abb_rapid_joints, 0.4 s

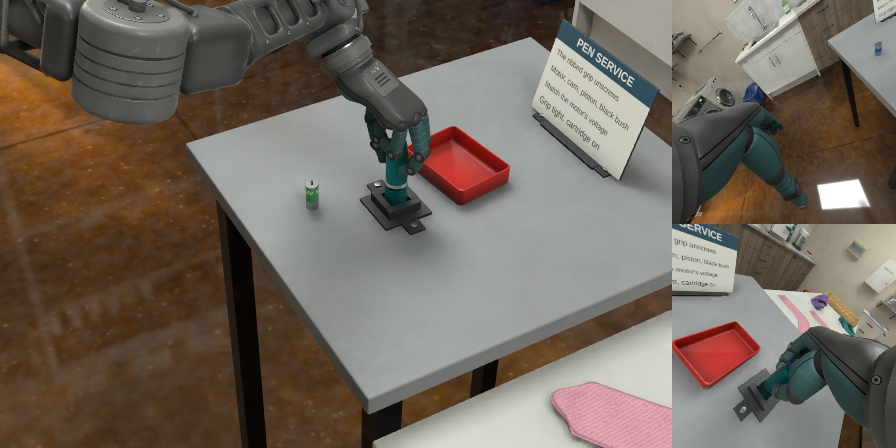R joints 76 87 -95 107 45 -84 111, 441 -588 80, 1 -4 -100, 15 -99 4, 20, tips 16 29 124, 24 64 125, 6 64 125, -10 41 57. L joints 19 -8 -55 119 -21 -114 44, 381 -77 137, 0 0 -100, -100 0 0, 96, tips 15 12 123, 21 -106 124, 4 -106 125, -13 -107 122. Torso joints 401. Camera -370 -1308 916, 53 54 -66, 71 -70 -1
T_ROB_R: MoveAbsJ [76.2,86.8,-95.1,107.0,44.9,-84.0,110.6], vmax, fine, tool0;
T_ROB_R: g_MoveTo 20.3;
T_ROB_R: Set_thumb [15.6,28.7,124.3];
T_ROB_R: Set_index [23.9,64.4,125.4];
T_ROB_R: Set_middle [6.3,63.6,125.4];
T_ROB_R: Set_ring [-9.9,41.3,57.1];
T_ROB_L: MoveAbsJ [18.9,-8.3,-54.6,119.3,-21.2,-113.7,43.8], vmax, fine, tool0;
T_ROB_L: g_MoveTo 96.0;
T_ROB_L: Set_thumb [15.0,12.0,123.1];
T_ROB_L: Set_index [21.1,-105.6,124.2];
T_ROB_L: Set_middle [4.0,-106.2,125.3];
T_ROB_L: Set_ring [-12.6,-106.9,121.5];
Set_torso [401.3];

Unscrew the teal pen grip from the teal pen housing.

T_ROB_R: MoveAbsJ [77.5,100.8,-99.0,111.0,46.5,-45.4,65.0], vmax, fine, tool0;
T_ROB_R: g_MoveTo 5.7;
T_ROB_R: Set_thumb [14.6,40.6,121.4];
T_ROB_R: Set_index [22.8,57.7,123.6];
T_ROB_R: Set_middle [6.1,58.0,123.5];
T_ROB_R: Set_ring [-9.9,42.8,55.8];
T_ROB_L: MoveAbsJ [18.8,-8.4,-54.6,119.3,-21.5,-113.6,43.6], vmax, fine, tool0;
